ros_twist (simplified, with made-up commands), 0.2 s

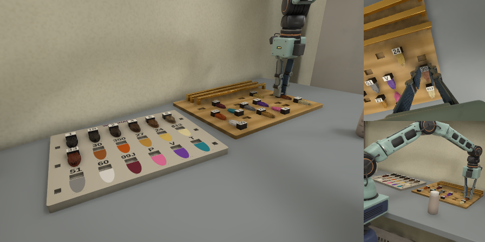R 562 -370 39, 3 0 -100, -12 -99 0, 23. Base. Camera 156 405 275, 73 -56 -40, -62 -78 -4

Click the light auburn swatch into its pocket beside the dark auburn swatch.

twist: {linear: {x: 0.000, y: 0.000, z: 0.057}, angular: {x: 0.00, y: 0.00, z: 0.00}}
gripper: {position: 0.000}
cmd_vel: {linear: {x: 0.000, y: 0.000}, angular: {z: 0.00}}
